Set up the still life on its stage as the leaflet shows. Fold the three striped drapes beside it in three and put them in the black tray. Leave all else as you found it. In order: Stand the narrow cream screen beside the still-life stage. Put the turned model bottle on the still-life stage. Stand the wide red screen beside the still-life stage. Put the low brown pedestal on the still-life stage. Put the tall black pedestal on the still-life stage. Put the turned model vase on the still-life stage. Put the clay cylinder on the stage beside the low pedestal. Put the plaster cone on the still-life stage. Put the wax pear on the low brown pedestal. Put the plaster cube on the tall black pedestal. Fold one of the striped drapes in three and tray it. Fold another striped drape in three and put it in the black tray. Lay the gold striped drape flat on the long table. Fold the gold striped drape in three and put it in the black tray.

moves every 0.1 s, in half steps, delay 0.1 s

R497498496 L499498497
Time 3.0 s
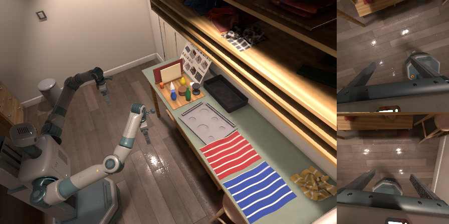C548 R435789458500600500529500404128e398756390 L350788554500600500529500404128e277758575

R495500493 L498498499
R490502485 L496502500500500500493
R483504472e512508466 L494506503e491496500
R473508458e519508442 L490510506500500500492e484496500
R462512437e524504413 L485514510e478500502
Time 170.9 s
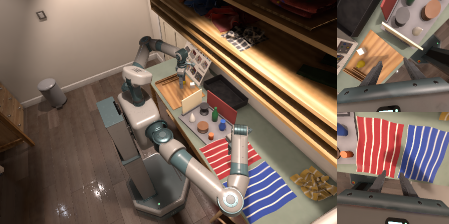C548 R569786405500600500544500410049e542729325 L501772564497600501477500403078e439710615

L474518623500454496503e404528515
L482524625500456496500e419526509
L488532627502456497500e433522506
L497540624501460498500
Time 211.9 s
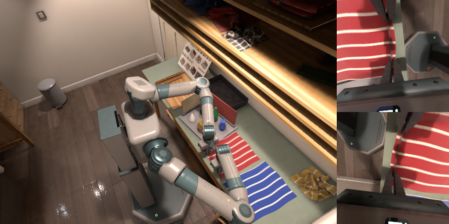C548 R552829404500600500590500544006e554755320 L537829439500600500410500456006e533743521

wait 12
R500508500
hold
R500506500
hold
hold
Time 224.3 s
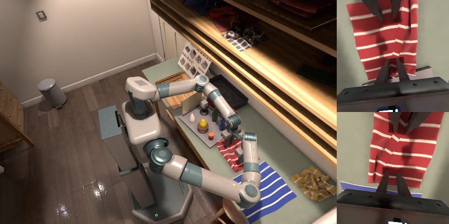C548 R592828421499600499590501544026e566753341 L577828455500600501410500456026e532741525

R517498510 L517498510
hold
hold
hold
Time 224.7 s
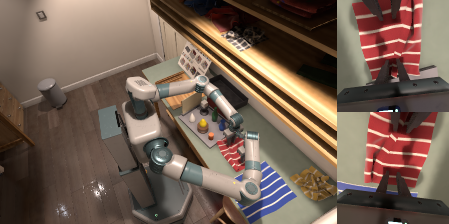C548 R595828423500600499590500544026e567753343 L580828457500600501410500456026e532741524

hold
L499498502498500499493
hold
L499498502500500500493
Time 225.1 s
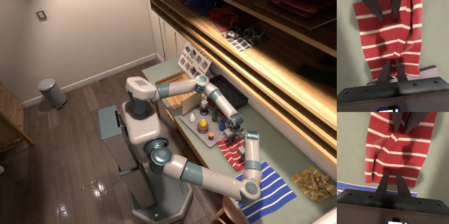C548 R595828423500600499590500544026e567753343 L580828457500600500410500456019e532741524

hold
hold
hold
hold
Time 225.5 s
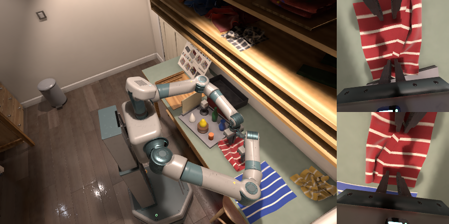C548 R595828423500600499590500544026e567753343 L580828457500600501410500456012e532741524

L497496501498500499494
L497496501498500499494
L497498501498500499506
hold
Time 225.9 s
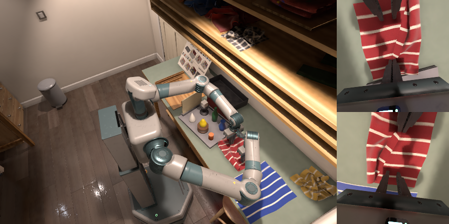C548 R595828423500600499590500544026e567753343 L580828457500600500410500456007e532741525

L497498501500500500497
L497498501
hold
hold
hold
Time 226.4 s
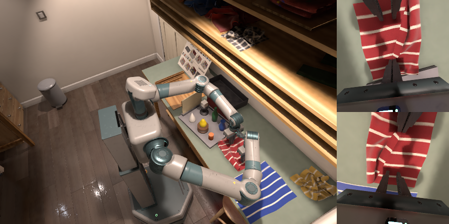C548 R595828423500600499590500544026e567753343 L580828457500600500410500456002e532741525

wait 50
R497496501 L496494500
R498496499 L494490499
R498492499 L489480496
R497490496 L482474495
R497488496 L475466491
R497488494500500500503 L468462487
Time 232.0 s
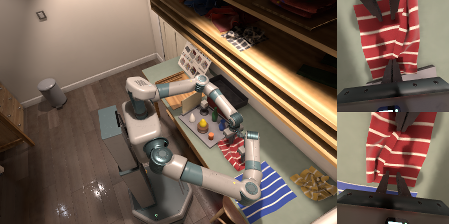C548 R595828422500600499590500544026e567753343 L579826456500600500410500456002e532740525

R497486494 L461460483
R496484491 L454462479
R496484491 L449464476
R496484491 L448468473e503480495
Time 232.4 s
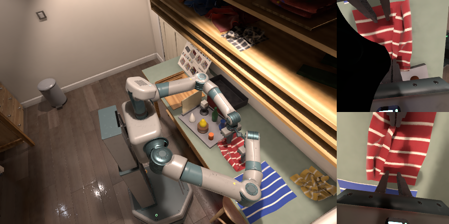C548 R595826421500600499590500544029e567752342 L574821454500600500410500456002e532737526

R495484493 L447470472e503478495
R497482494 L446474474
R496484491 L444480473
R498482492500500500503 L442488472
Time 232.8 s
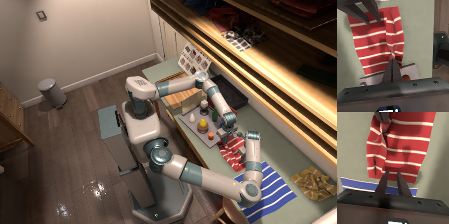C548 R595824420500600499590500544029e566751340 L566816450500600500410500456002e532733526

R496482491 L441496471
R495482493 L441504471
R495484493 L442512472
R495484493 L442516472
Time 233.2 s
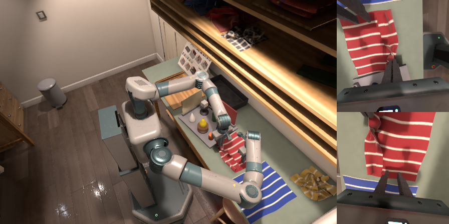C548 R595822418500600500590500544032e566749339 L558815445500600500410500456002e532733525

R496484491 L444520473
R496484491 L444520473
R496484491 L446520474
R495486493 L447518475
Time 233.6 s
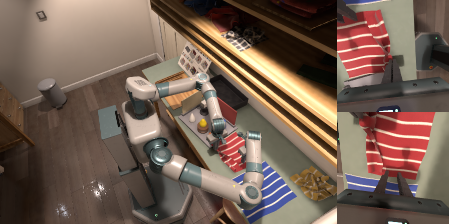C548 R594819417500600500590500544032e565748337 L549818441500600500410500456002e533735523

R494486494 L453516478e504510484
R496488495 L460512482
L469508485
R497492498 L478506490
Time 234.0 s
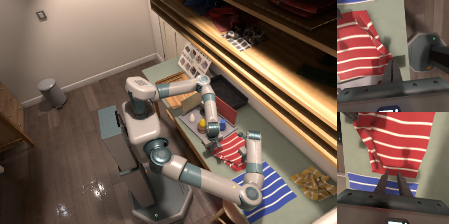C548 R594818416500600500590500544032e565747336 L542821437500600500410500456002e534737520

hold
hold
hold
hold
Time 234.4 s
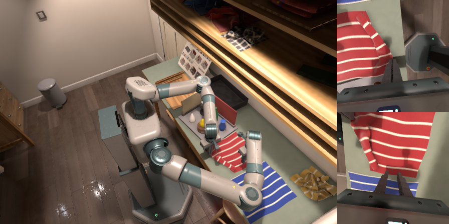C548 R594817415500600500590500544032e565747336 L539822436500600500410500456002e534738519

hold
L497498501500500500528
hold
hold
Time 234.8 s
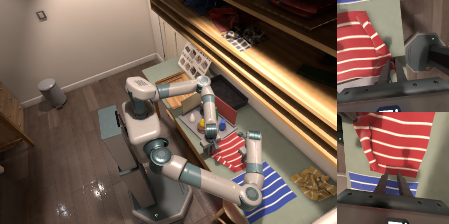C548 R594817415500600500590500544032e565747336 L539822436500600500410500456030e534738519

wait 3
L499492502
L499484502
L503472504
L506462506500500500503
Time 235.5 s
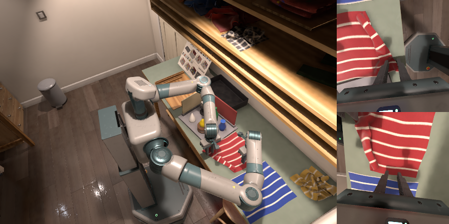C548 R594817415500600500590500544032e565747336 L539821436500600500410500456030e534737519

L516452512
L528448520
L543456529
L556468536
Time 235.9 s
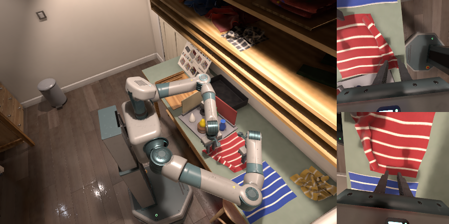C548 R594817415500600500590500544032e565747336 L542815437500600500410500456033e534733520

L564478541
L569486545
L569490548
L569494548
